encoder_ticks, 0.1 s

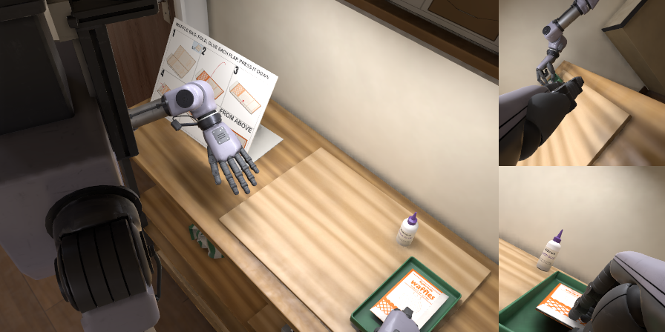R joints 0 24 95 75 -36 -43, 546 -285 38, 44 39 -81, 78 28 56, 12, tips 14 29 125, 21 53 126, 5 60 127, -12 43 55, -28 40 51. L joints -13 27 131 67 -84 -60, 341 208 83, 14 -15 -98, -12 98 -17, 30, tips 56 -103 74, 30 -143 97, 5 -154 102, -20 -145 98, -44 -120 88. Torso joints 478. Base. Camera 100 -573 1033, 24 62 -75, 93 -37 0
2047,2322,3128,2899,1640,1555,12,14,29,125,21,53,126,5,60,127,-12,43,55,-28,40,51,1904,2357,3533,2809,1088,1370,30,56,-103,74,30,-143,97,5,-154,102,-20,-145,98,-44,-120,88,478,0,0,2048

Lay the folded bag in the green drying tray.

2056,2309,3145,2799,1591,1648,12,14,30,125,21,56,125,5,60,126,-12,43,55,-28,40,51,1903,2358,3534,2810,1089,1370,30,56,-103,74,30,-143,97,5,-153,103,-20,-144,97,-45,-122,85,478,0,0,2048
